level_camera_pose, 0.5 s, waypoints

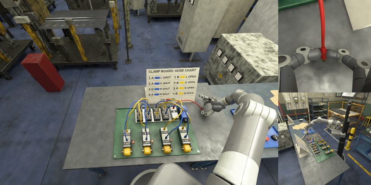R 517 878 517, -49 86 17, 28 -3 96, 8, tips 0 -19 157, 30 122 159, 0 12 159, -30 122 159. Base. Head 39 52. Camera 896, 0 78 62, 100 0 0
R629719379451586517528497596008t500500500i500500500m500500500r500500500 B500500500 E500500

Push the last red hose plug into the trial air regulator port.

R629714378450585519530496595000t500519490i500485511m500473481r500485510 E499500
